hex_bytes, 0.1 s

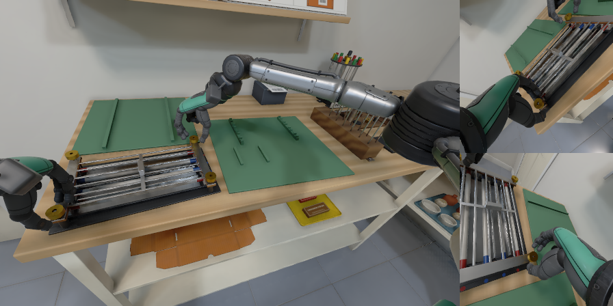R -70 309 440, 1 100 0, -95 1 30, 37, tips 15 20 124, 24 72 125, 6 73 125, -10 40 66, -21 39 59. L -269 311 193, 0 100 0, 11 0 -99, 38, tips 15 -20 124, 24 -73 125, 6 -73 125, -10 -40 66, -21 -39 59. Base. Head -22 25. Camera 1185, 6 63 77, 99 -10 0

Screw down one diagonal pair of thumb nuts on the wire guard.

80080080080D80058D9D18008008008008008008008008008008008008008008007F57F98047FF80A58D9D4800800800800800800800800800800800800800800800800800800800800
